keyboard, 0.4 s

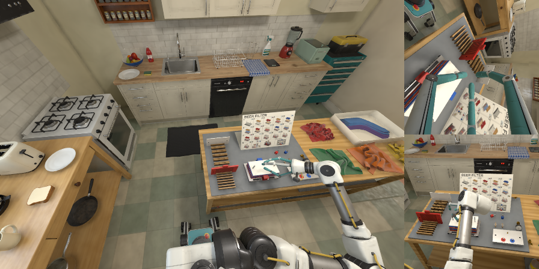R 385 782 358, -70 62 36, -18 -64 75, 26, tips 0 -19 199, 16 10 200, -17 9 200. Base. Camera 997, -1 79 61, 100 1 0

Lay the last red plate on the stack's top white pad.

> a81 f18 w20 k18 e2 l1
